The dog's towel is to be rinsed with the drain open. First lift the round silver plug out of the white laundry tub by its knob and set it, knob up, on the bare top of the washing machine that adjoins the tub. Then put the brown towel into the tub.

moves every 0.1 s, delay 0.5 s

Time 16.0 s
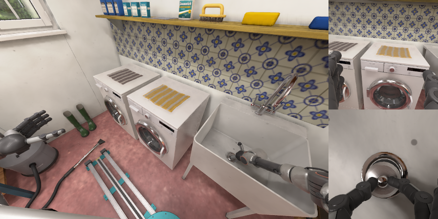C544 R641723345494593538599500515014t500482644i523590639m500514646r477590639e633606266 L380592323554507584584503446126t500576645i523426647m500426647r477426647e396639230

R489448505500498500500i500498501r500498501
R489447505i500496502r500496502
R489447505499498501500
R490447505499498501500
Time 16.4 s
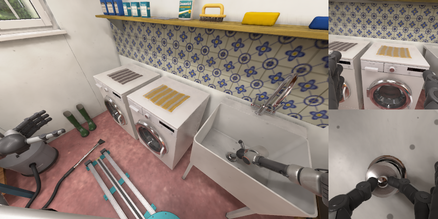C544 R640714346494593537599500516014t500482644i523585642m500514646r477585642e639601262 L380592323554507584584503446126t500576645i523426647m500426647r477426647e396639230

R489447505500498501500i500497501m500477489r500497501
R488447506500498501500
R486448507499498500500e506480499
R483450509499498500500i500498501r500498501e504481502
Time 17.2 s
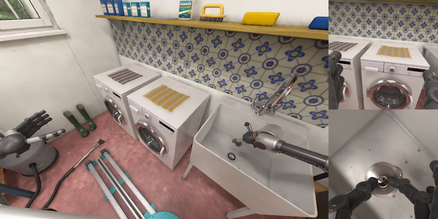C544 R630665351493592537598499520014t500482644i523579645m500514646r477579645e653576253 L380592323554507584584503446126t500576645i523426647m500426647r477426647e396639230

R461469520
R457475522500498500500e487500531
R454480523500497500500e484500534
R453487524500497500500e480503536
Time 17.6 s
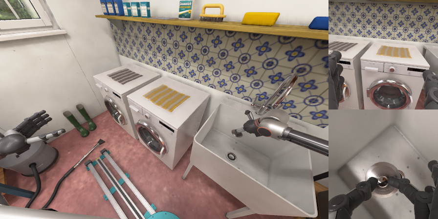C544 R621646355491592537597500524014t500482644i523578645m500514646r477578645e653572255 L380592323554507584584503446126t500576645i523426647m500426647r477426647e396639230

R452493524500498500500e476504538
R451498524500498501500
R451500524500498501500
R452502524500498500500
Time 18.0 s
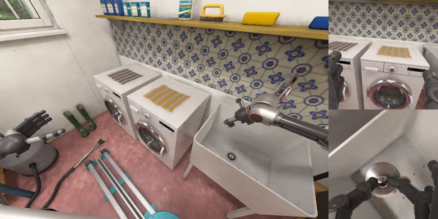C544 R604632364490593536596499527014t500482644i523578645m500514646r477578645e649571266 L380592323554507584584503446126t500576645i523426647m500426647r477426647e396639230

R452503524
R451504524501499500500e463505532
R451504524501499500500e461502531
R452506524501498500500
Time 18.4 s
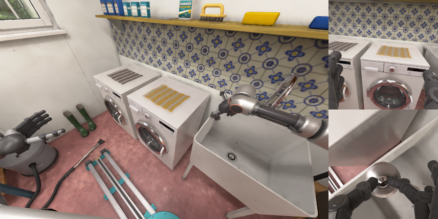C544 R583628374489593536595500531014t500482644i523577645m500514646r477578645e639573283 L380592323554507584584503446126t500576645i523426647m500426647r477426647e396639230

R453510523
R456517521500499500500
R461523519
R473525514e469508510
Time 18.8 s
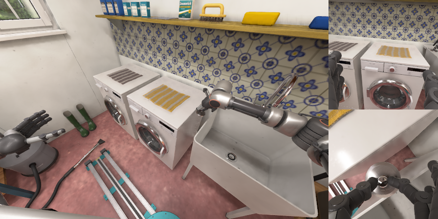C544 R562629385488593535595500533014t500482644i523577645m500514646r477578645e623576298 L380592323554507584584503446126t500576645i523426647m500426647r477426647e396639230

R484523508e480508505
R492519504
R496514502
R498507501
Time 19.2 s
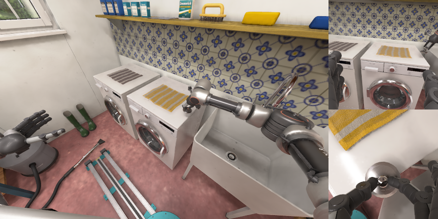C544 R541634395487593535594500535014t500482644i523577645m500514646r477578645e604579309 L380591323554507584584503446126t500576645i523426647m500426647r477426647e396639230

R500502500
hold
hold
hold
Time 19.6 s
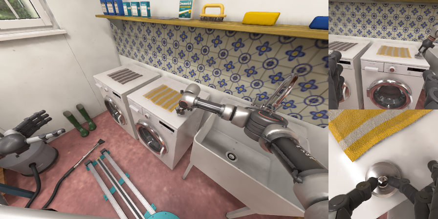C544 R532644400487593535594500535014t500482644i523577645m500514646r477577645e593582312 L380592323554507584584503446126t500576645i523426647m500426647r477426647e396639230

hold
R500501500
R500504500
R500505500
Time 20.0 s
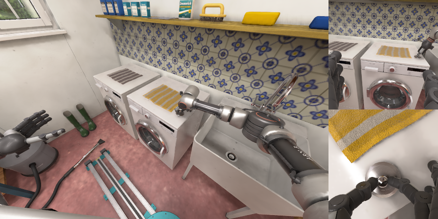C544 R532645400487593535594500535014t500482644i523577645m500514646r477577645e592584312 L380591323554507584584503446126t500576645i523426647m500426647r477426647e396639230

R500506500
R500506500
R499506500
R500507500
R500500500
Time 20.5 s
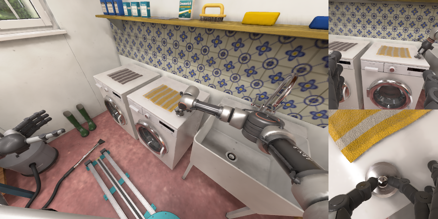C544 R532647400487593535594500535014t500482644i523577645m500514646r477577645e592584312 L380591323554507584584503446126t500576645i523426647m500426647r477426647e396639230

hold
hold
hold
hold
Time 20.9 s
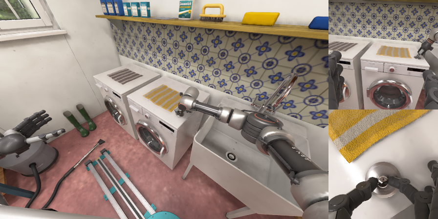C544 R532648400487593536594500535014t500483644i523577645m500514646r477577645e591585312 L380591323554507584584503446126t500576645i523426647m500426647r477426647e396639230

hold
Rt500508497m500488496
Rt500499500m500499500
Rm500501500
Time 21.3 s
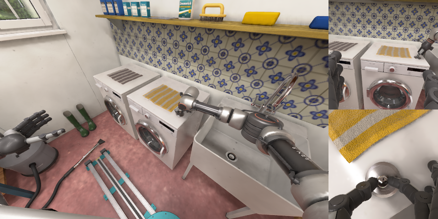C544 R532648400487593535594500535014t500483644i523577645m500514646r477577645e591585312 L380591323554507584584503446126t500576645i523426647m500426647r477426647e396639230

Rt500498500m500501500
Rt500498500m500502500
Rt500497500m500502500
Rt500492500i500510495m500510499r500510495
Ri500514492m500508500r500514492
Rt500495500i500514492r500514492
Ri500513491r500513491
R500494500i500512491r500512491
R500485500500501500500i500510492r500510492
